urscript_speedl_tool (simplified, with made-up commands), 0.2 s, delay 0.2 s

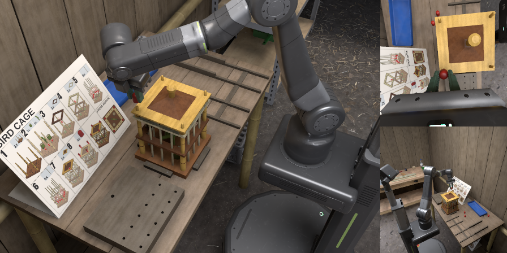R -152 838 864, 9 98 19, 89 0 -45, 21. Base. Camera 1081, 0 75 67, 100 0 0

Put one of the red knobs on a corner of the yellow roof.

speedl(in_tool([-0.007, -0.001, 0.043, -0.03, -0.03, -0.01]), a=5)
rq_move(255)
set_base([0.000, 0.000, 0.00])
